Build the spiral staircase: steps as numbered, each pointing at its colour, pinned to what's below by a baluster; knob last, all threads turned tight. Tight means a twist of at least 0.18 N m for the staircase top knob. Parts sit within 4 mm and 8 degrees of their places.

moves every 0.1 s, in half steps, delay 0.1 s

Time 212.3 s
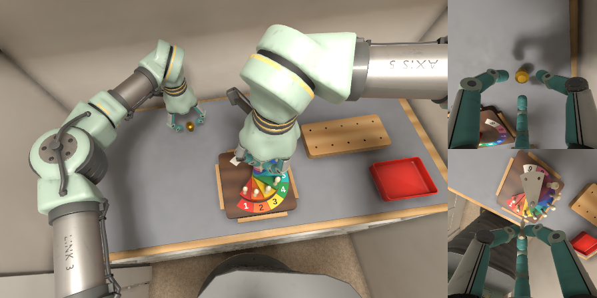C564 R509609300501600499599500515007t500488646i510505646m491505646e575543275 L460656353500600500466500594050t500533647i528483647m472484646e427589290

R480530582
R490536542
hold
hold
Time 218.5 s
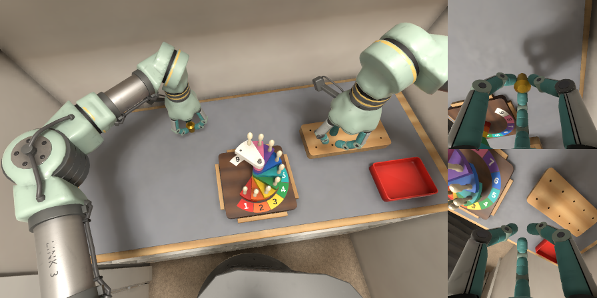C564 R558627317499600500598501521018t500483647i515509647m485508646e611556271 L464648342500600501463499593023t500519646i516490646m483490646e419584286

R573518497 L560410380497490499500
R539508498 L572410388497488499500
L589416400498488501500
L606420414500488500500
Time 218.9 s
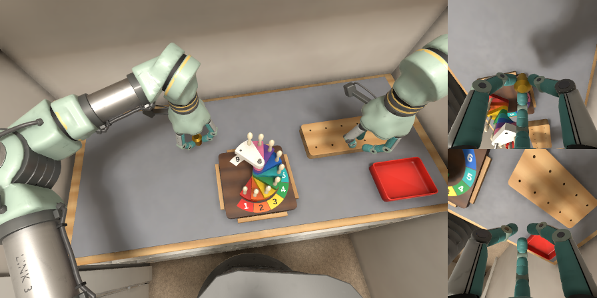C564 R573631316500600500598500521018t500483647i515509647m485508646e620558265 L473634323500600501458499591023t500519646i516490646m483490646e415576282

L622426429500488500500
L633432444500488500500
L637442453498490501500
L634452461499490498500
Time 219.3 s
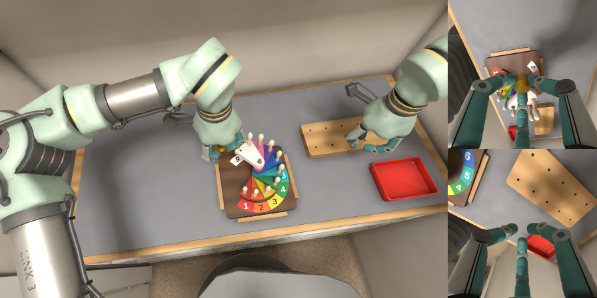C564 R573631316500600500598500521018t500483647i515509647m485508646e620558265 L491622311500600501451499587023t500519646i516490646m483490646e425569286

L610476467499492498500
L571504478
L536522488
L511520495
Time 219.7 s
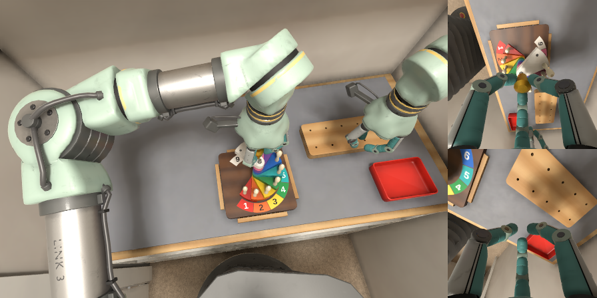C564 R573631316500600500598500521018t500483647i515509647m485508646e620558265 L510617306500600501447499585023t500519646i516490646m483490646e441566290

hold
hold
hold
Lt500487494i486510492
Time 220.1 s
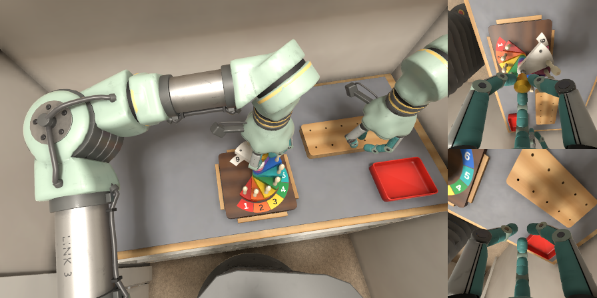C564 R573631316500600500598500521018t500483647i515509647m485508646e620558265 L511620305500600500447500585023t500519646i516490646m483490646e443568291

hold
hold
R497498497 L497498497
R495496498 L495498498
hold
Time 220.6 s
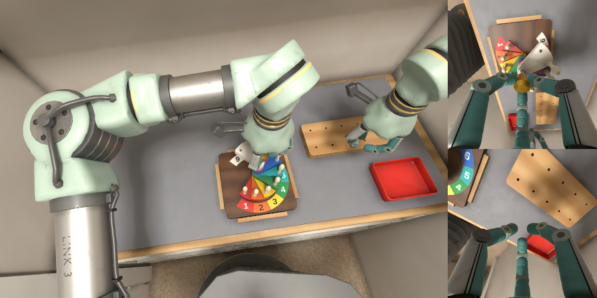C564 R573631316500600500598500521018t500483647i515509647m485508646e620558265 L511620305500600500447500585023t500519646i517491646m483490646e443568291

hold
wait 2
L499500498
L499502498499500503500
L500506500
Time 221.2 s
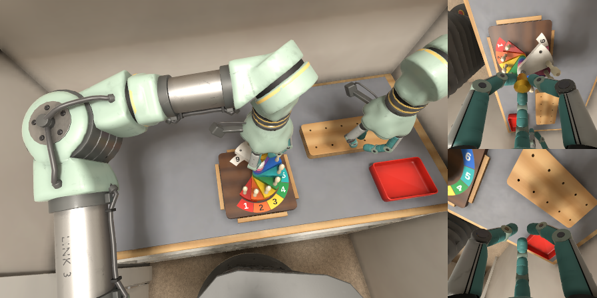C564 R573631316500600500598500521018t500483647i515509647m485508646e620558265 L511620305500600500447500585023t500519646i517491646m483490646e442568291

L500508500
L499510498499500503500
L499512498
L498512496
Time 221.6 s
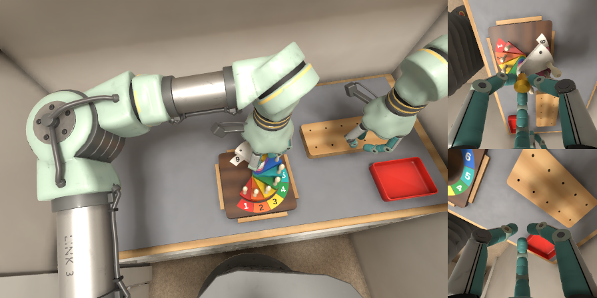C564 R573631316500600500598500521018t500483647i515509647m485508646e620558265 L511622306499600500447499585023t500519646i517491646m483490646e443569291

L497512499
L497512499
L497512499
L498508496
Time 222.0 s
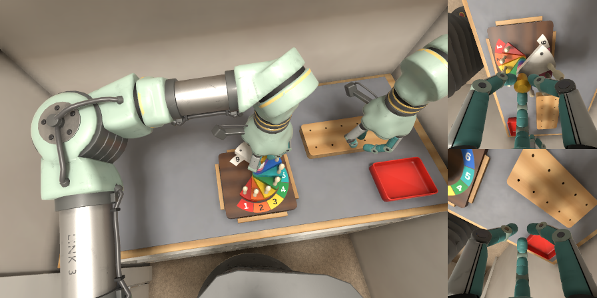C564 R573631316500600500598500521018t500483647i515509647m485508646e620558265 L511624306498600500447499585023t500519646i517491646m483490646e443570291

hold
L499498498
hold
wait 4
L498498496500544500500
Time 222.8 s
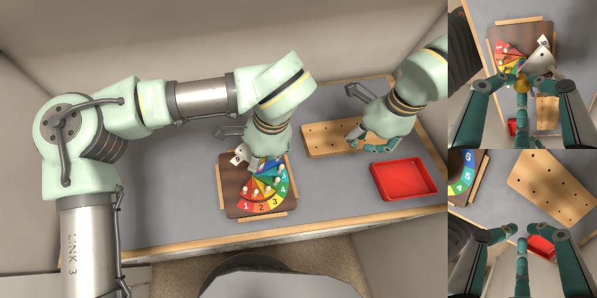C564 R573631316500600500598500521018t500483647i515509647m485508646e620558265 L511625306498600500447499585023t500519646i517491646m483490646e443570291

L498498496499588498500i485509492m513509493
L498498496497626499500
L499498498497640499500
L499498498498644501500
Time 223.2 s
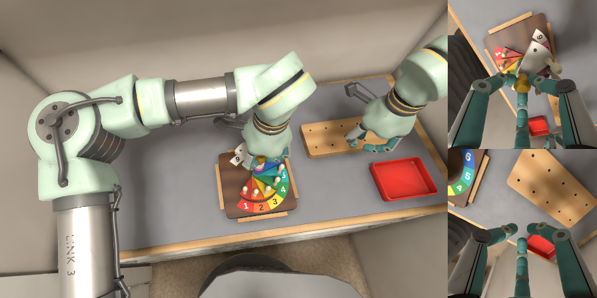C564 R573631316500600500598500521018t500483647i515509647m485508646e620558265 L511625306498600500480500598023t500519646i516491646m483490646e443568291

L498498496497646499500
L498498496497646499500
L498498496497646499500
L498498496497646499500
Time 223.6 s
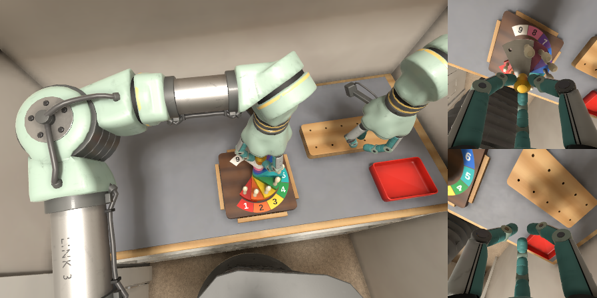C564 R573631316500600500598500521018t500483647i515509647m485508646e620558265 L511625306498600500556501583023t500519646i516490646m482491646e443565290

L498498496498646501500
L498498496498646501500i486510492m515507493
L498498496498646501500
L498498496496646500500
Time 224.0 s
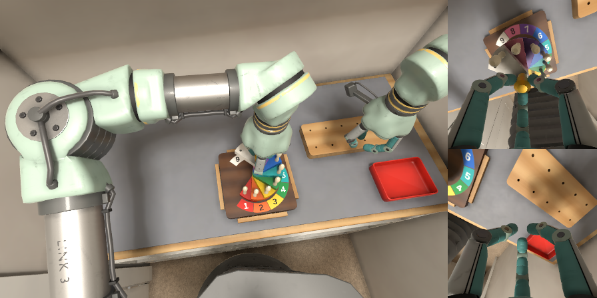C564 R573631316500600500598500521018t500483647i515509647m485508646e620558265 L511625306498600500598502517023t500519646i516490646m483490646e444561289

L497498497496646500500
L497498497497646499500
L497500497497646499500
L497500497498646501500
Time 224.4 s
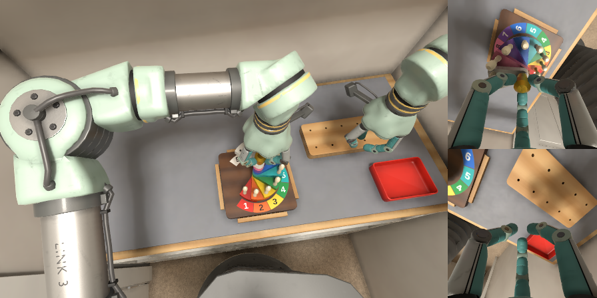C564 R573631316500600500598500521018t500483647i515509647m485508646e620558265 L511625306498600499581501441023t500518646i517491646m483490646e444559288

L497498497498646501500
L497498497498646501500
L497500499497640499500
L497498499497602499500
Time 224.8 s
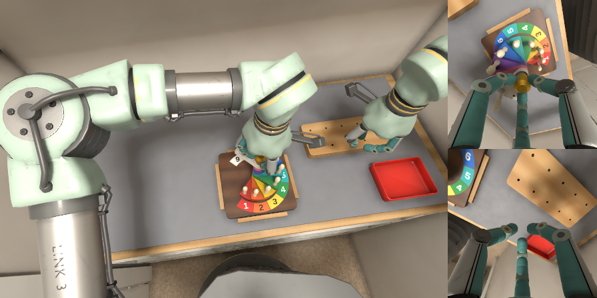C564 R573631316500600500598500521018t500483647i515509647m485508646e620558265 L511625305498600500514500401023t500518646i517491646m483490646e445557287

hold
L497498499500524500500
hold
hold
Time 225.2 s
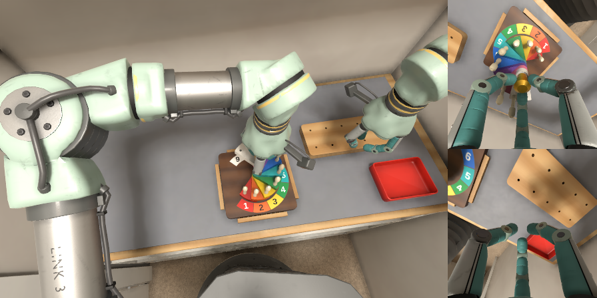C564 R573631316500600500598500521018t500483647i515509647m485508646e620558265 L511625305498600499470499405023t500519646i517491646m483490646e445556287

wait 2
Lt500493497i492505496m507504497
Lt500499500i499500500m501500500
Lt500502500i501499500m499499500
Lt500503500i502499500m498499500
Li502499500m498499500
Lm498499500
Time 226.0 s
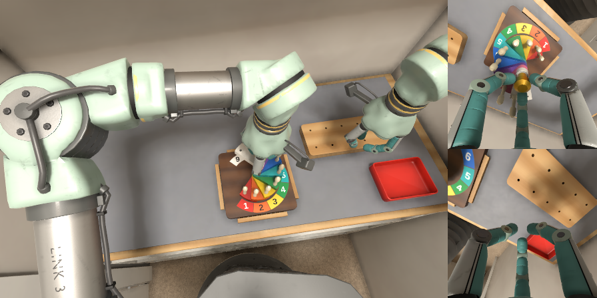C564 R573631316500600500598500521018t500483647i515509647m485508646e620558265 L511625306498600500469499405028t500522647i519490647m481489646e445556287

Lm499500500
L498498496
L498498496500476500500t500501500i501499500
L498498496502434499500
L499498498502394499500t500502500i501499500m499499500
L497498499502370499500e497520508
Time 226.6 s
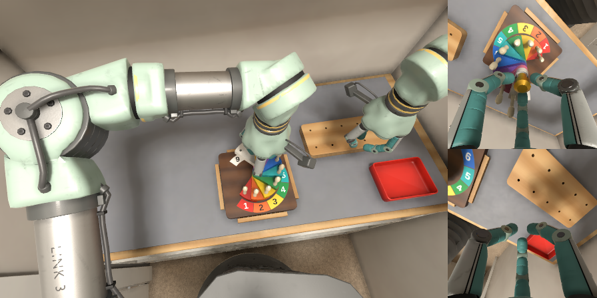C564 R573631316500600500598500521018t500483647i515509647m485508646e620558265 L511625306498600500480499402031t500523646i520489647m480489646e445556287

L497498499502362499500
L497498499503358501500
L498498496503358501500
L498496496503358501500
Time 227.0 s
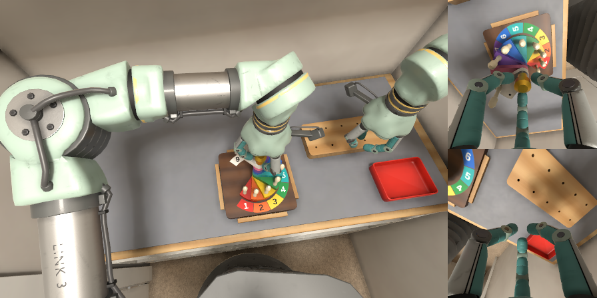C564 R573631316500600500598500521018t500483647i515509647m485508646e620558265 L511625306498600499550500413033t500524647i521488647m479488646e444559288

L498496496504358498500
L497498497502356499500
L497498499502356499500
L499498498502356499500
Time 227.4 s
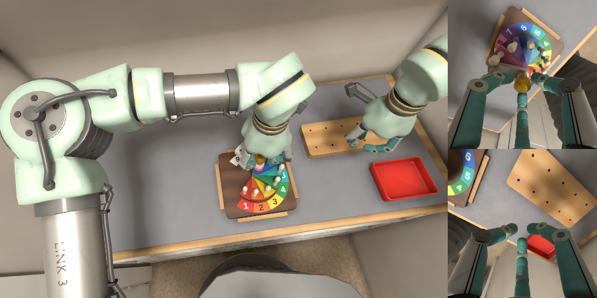C564 R573631316500600500598500521018t500483647i515509647m485508646e620558265 L511625306499600500596501474033t500524647i521488647m479488646e443560288

L499498498502358499500
L498498496502358499500
L498498496502358499500e500526509
L498498496502356499500
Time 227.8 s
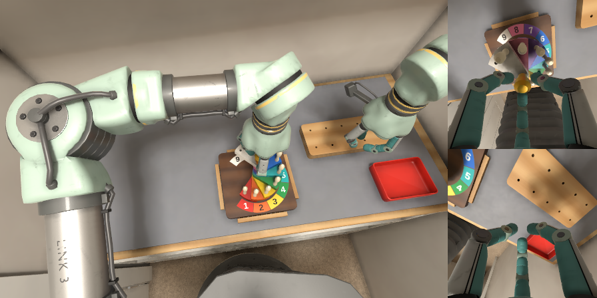C564 R573631316500600500598500521018t500483647i515509647m485508646e620558265 L511625306499600500587501550033t500524647i521488647m479488646e443563289

L499498498502358499500
L499498498500358500500
L499498498500358500500
L499498498500356500500
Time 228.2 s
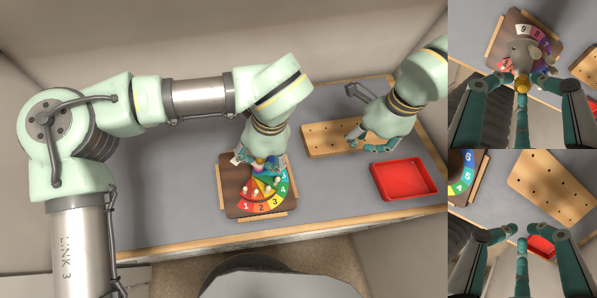C564 R573631316500600500598500521018t500483647i515509647m485508646e620558265 L511625306500600500526500596033t500524647i521488647m479488646e442567290

L498498496500356500500
L497498497502356499500
L497498497502358499500
L497498499500358500500
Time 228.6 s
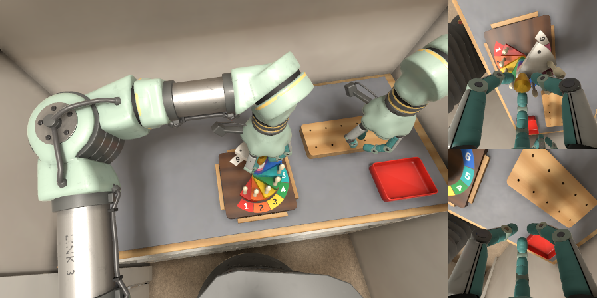C564 R573631316500600500598500521018t500483647i515509647m485508646e620558265 L511625306500600500450500587033t500524647i521488647m479488646e442570291

L499496498500382500500
L499498498500422500500
hold
hold
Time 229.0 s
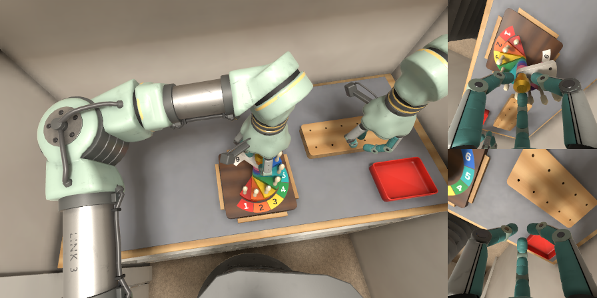C564 R573631316500600500598500521018t500483647i515509647m485508646e620558265 L511625306500600500407500536033t500524647i521488647m479488646e442574292

hold
hold
Lt500496500i496502500m503502500
L499496498500508500500t500495500i495503500m504502500
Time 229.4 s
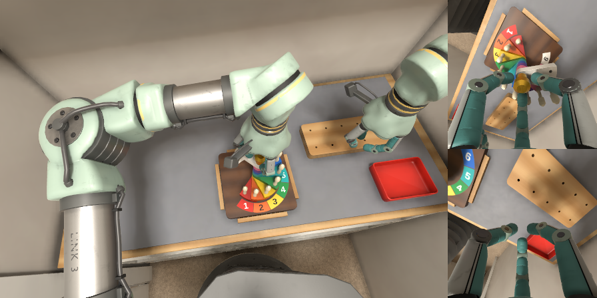C564 R573631316500600500598500521018t500483647i515509647m485508646e620558265 L511625306500600500405500531033t500524647i521488647m479488646e442574292

L499496498500544500500t500495500e500502500
L499496498500586500500t500495500i499501499m504502500
L499498498500620500500t500500499m504502500
L499498498500636500500t500495498i493505497m505503498
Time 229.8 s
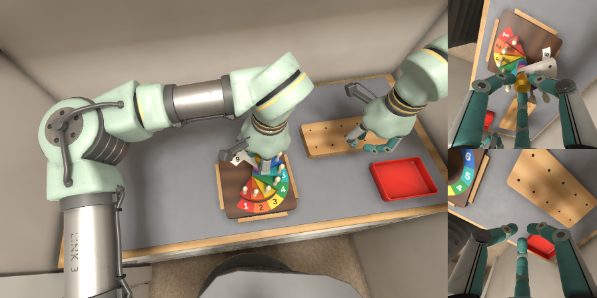C564 R573631316500600500598500521018t500483647i515509647m485508646e620558265 L511625306500600500416500555026t500520647i518489647m482490647e442574292

L498498496500640500500t500492496i487508494m510505495
L498498496500642500500t500491496i486509494m511505494
L497496497500642500500t500491496
L497498497500642500500m512503494
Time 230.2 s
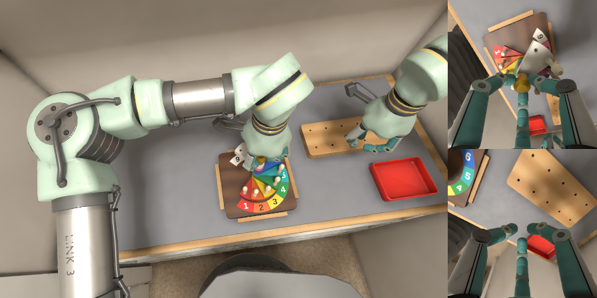C564 R573631316500600500598500521018t500483647i515509647m485508646e620558265 L511625306500600500478500598023t500519646i517490647m482492646e442570291

L498496496500642500500i488509494
L498496496500644500500i489509494
L498496496500644500500t500490496i487510493m514504494
L497496497500644500500t500491497i489509494m512503495
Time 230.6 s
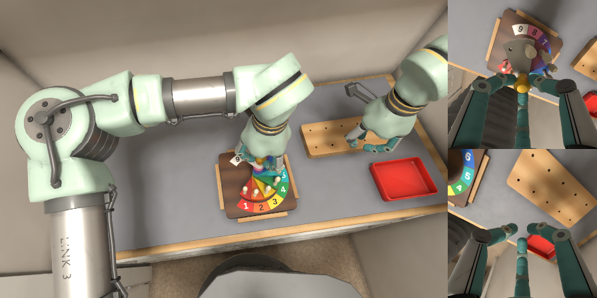C564 R573631316500600500598500521018t500483647i515509647m485508646e620558265 L511625306500600500553500585023t500519646i517490647m482491646e442566290

L497496497500642500500t500490496i487510493m514504494
L497496499500642500500t500491496i489509494m512503495
L497498499500642500500t500490496i487509493m514504494
L497498499499644498500t500489495i485510492m515504493
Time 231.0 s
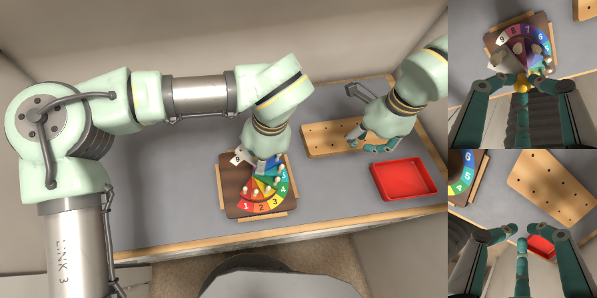C564 R573631316500600500598500521018t500483647i515509647m485508646e620558265 L511625306499600500597500522023t500519646i517490647m483491646e443562289

L497496499500644500500t500490496i487510493m514504494
L497496499500644500500t500489495i485511492m516504493
L497496499500642500500t500490496i487510493m514503494
L497498499500638500500t500489495i485510492m515504493
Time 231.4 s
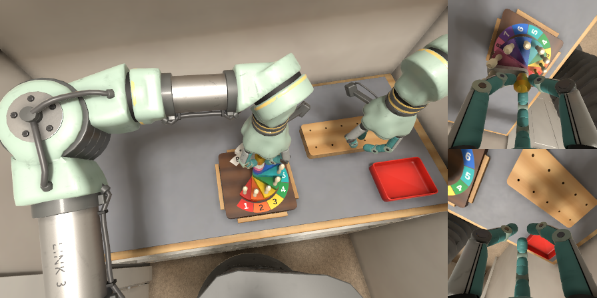C564 R573631316500600500598500521018t500483647i515509647m485508646e620558265 L511625306500600500584500446023t500519646i517490647m483491646e443560288

L497498499500614500500t500487494i484511491m517505492
L497496499500586500500
L499496498500562500500
L499496498500552500500
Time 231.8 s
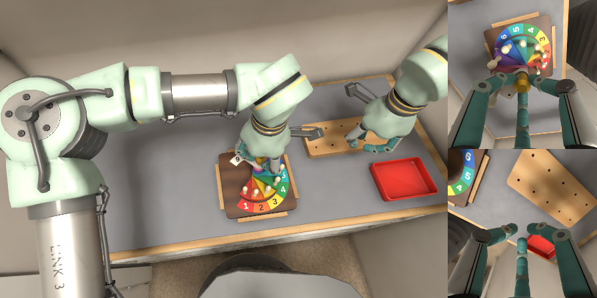C564 R573631316500600500598500521018t500483647i515509647m485508646e620558265 L511625306500600500538500408023t500519646i517490647m483491646e443558287

L499496498500548500500
L499496498500552500500
L499496498500576500500
L499496498500598500500t500492496i489509494m512502495
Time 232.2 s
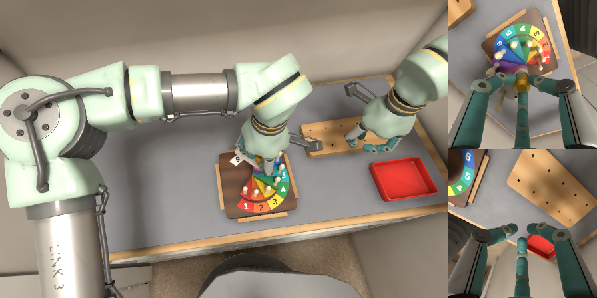C564 R573631316500600500598500521018t500483647i515509647m485508646e620558265 L511625306500600500511500401023t500519646i517490647m483491646e443558287

L499496498500584500500
hold
Li488508494
hold
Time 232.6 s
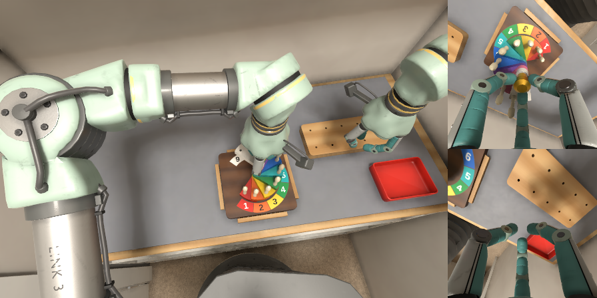C564 R573631316500600500598500521018t500483647i515509647m485508646e620558265 L511625306500600500470500404023t500519646i517491647m483491646e443557287

L499496498502502499500
hold
hold
L499496498500500500500
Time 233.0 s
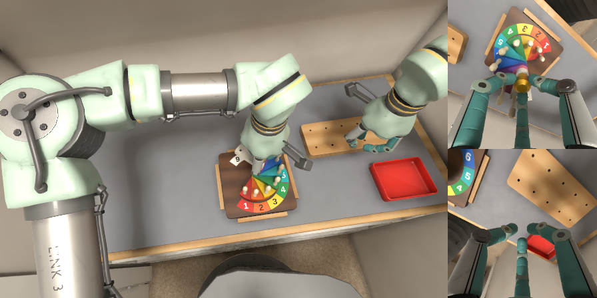C564 R573631316500600500598500521018t500483647i515509647m485508646e620558265 L511625306500600500469500405023t500519646i517491647m483491646e443557287

Lt500495498i494504497m506501497
Lt500499500i499500500m501500500
Lt500502500i501499500m499499500
Lt500503500i502499500m498499500
Li502499500m498498500
Lt500502500
Lt500501500i502499500
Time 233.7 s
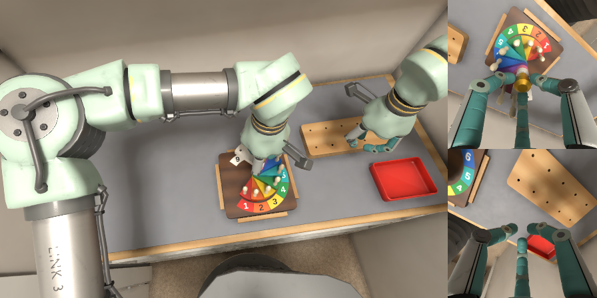C564 R573631316500600500598500521018t500483647i515509647m485508646e620558265 L511625306500600500469500405029t500523646i520489647m481489646e443557287

Lm499499500
L498498496500476500500
L498498496500436500500t500501500
L498498496500396500500m499500500
L499498498500370500500
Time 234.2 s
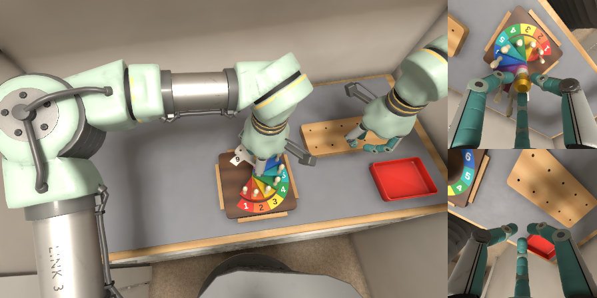C564 R573631316500600500598500521018t500483647i515509647m485508646e620558265 L511625306500600500487500401032t500524646i521488647m480488646e443557287

L497498499500360500500e497520508
L497498499500358500500
L497498497500358500500
L498498496500358500500
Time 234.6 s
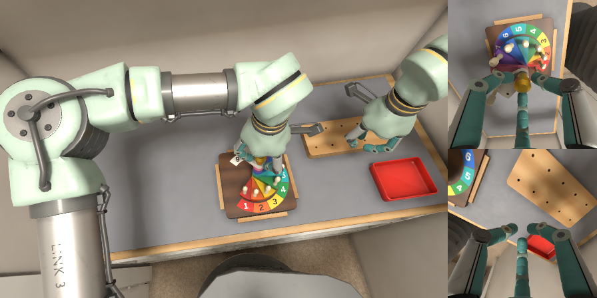C564 R573631316500600500598500521018t500483647i515509647m485508646e620558265 L511625306500600500558500419033t500524646i521488647m479488647e443559288

L498498496500358500500
L498498496500358500500
L499498498502356499500
L499498498502356499500
